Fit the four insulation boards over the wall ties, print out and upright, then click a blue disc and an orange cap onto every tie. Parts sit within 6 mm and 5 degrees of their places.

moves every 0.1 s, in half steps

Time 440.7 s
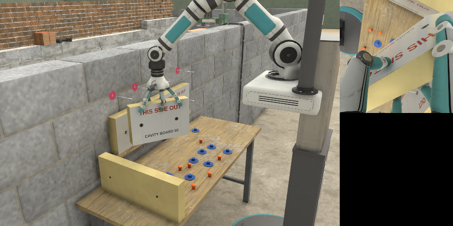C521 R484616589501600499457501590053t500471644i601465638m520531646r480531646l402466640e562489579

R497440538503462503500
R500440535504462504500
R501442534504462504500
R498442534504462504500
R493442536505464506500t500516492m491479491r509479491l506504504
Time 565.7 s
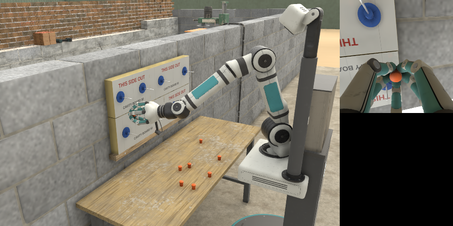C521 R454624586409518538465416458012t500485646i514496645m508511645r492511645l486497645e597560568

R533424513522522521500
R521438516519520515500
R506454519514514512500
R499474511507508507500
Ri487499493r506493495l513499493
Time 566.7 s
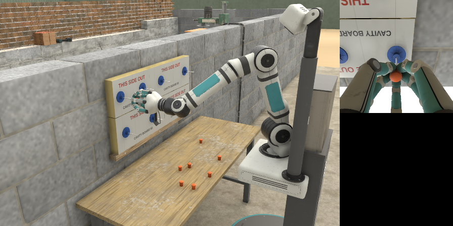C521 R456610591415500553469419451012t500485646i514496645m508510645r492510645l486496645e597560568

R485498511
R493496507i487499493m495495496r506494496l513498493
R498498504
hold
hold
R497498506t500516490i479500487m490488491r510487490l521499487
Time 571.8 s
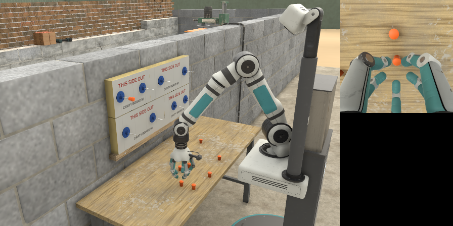C521 R510702574500600500400500493042t500471646i527491646m517523647r483523646l472491647e581566571

R501538499499498499500t500508500i493503500m495493500r505494500l508503500
R501544499t500510500i490503500m494491500r506492500l510503500
R500540500t500511500i489504500m493490500r507491500l511504500
R503534500i490503500m496495500r506491500l506502500
R503530500i495502500m496495499r503496500l506502499
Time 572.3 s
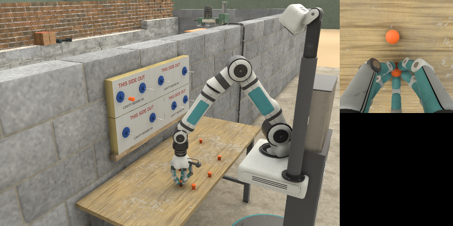C521 R510713573501600500400501492018t500484647i516495647m510514648r490514647l484495647e573571572

R503520500t500502499i498501499r501498499l503501499
Rt500505497i494502496m495493495r504494495l508502496
Rt500508495i490503493m493490493r507491493l511504493
Rt500509494i488504492m491488491r508490492l514505491
Rt500508495i489503493m491489492l513505492
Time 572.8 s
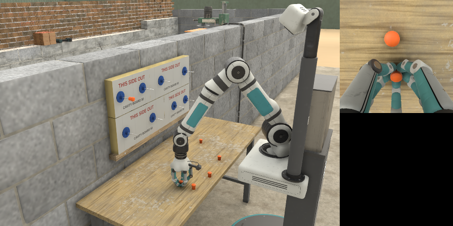C521 R510716573501600500400501492013t500486646i513496645m509511646r491512646l487495646e571572572

R501494501l512505493
R500478503500500503500r507491494
R498456507500500506500l512506493
R491438519501498516500
R483428535502496528500
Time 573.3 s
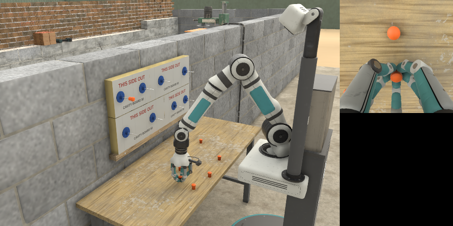C521 R509708575495600500400495492013t500486645i513496645m509511646r491512646l487495646e578568572

R478426544503496536500
R478426547504496537500
R478426547507496537500
R478426547510496537500
R478426547511498536500
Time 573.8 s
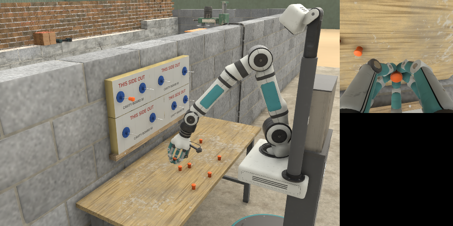C521 R501688587462593504408463487013t500486645i513496645m509511646r491512646l487495646e598560574

R477424546512500537500i490502495
R477422546512500537500
R477420546514500536500
R478418547517502536500
R481418547518504535500
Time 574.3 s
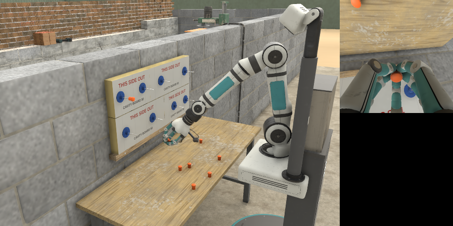C521 R494667600434574515425437481013t500486645i513496645m509511646r491512646l487495646e612557572

R482416549520506533500
R482416549520506533500
R485416546521508532500i489501494m490489492l512507492
R487416545521508532500
R488416541523508531500
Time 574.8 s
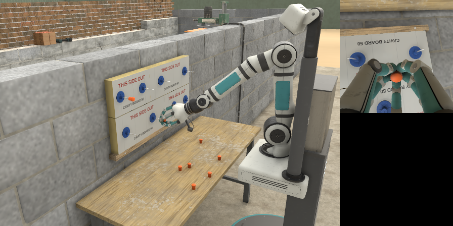C521 R488644612417547530445422471013t500486645i513496645m509511646r492512646l487496646e621556570

R488416538524510529500
R490416536524512529500
R491418535524512529500
R494418535526512528500
R493422536524514527500
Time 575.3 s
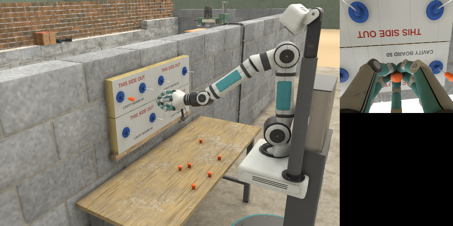C521 R485620622412516546463418457013t500486645i513495645m509511646r492512646l487496646e623556570

R484436536519512521500
R477456532514510515500
R485476519
R495492507503502503500i490502494m489489491r506490494
hold
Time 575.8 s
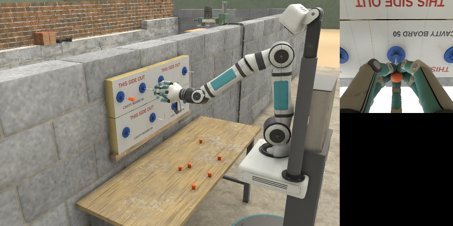C521 R481610629415501553469419451013t500486645i513496645m509511646r492512646l487496646e618556571

hold
R497500506
R490498509
R484498512
R485500511
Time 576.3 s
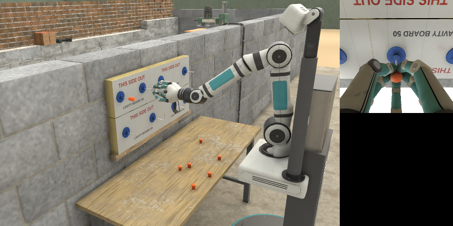C521 R479610630415500553469419450013t500486645i513496645m508512646r491512646l486496646e615556572

R493498507
hold
R504498502
hold
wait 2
R494498505t500513493i483505490m485482485r511484489l520509486
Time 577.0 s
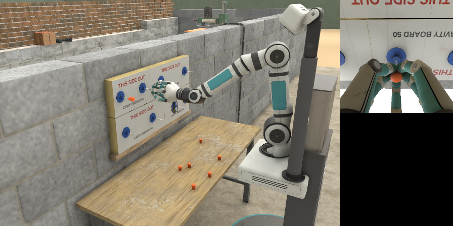C521 R478610631415500553469419450013t500486645i513496645m508512646r491512646l486496646e614556573

R488498511t500519488i475507481m480475476r516477480l528512477
R487498512i474507481m480475475l529512477
R487496512t500519488m479475475
R485498511m479476476
Rt500520487i473508480m481476478r518477479l528510479
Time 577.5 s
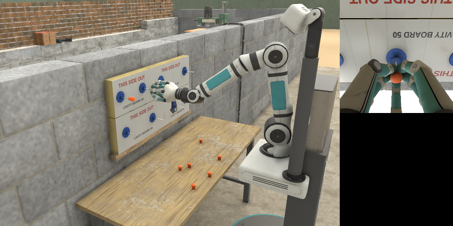C521 R476610632415500553469419450011t500487645i512497645m508510645r492511645l487495645e612557573

hold
hold
R481498515
R477498519
hold
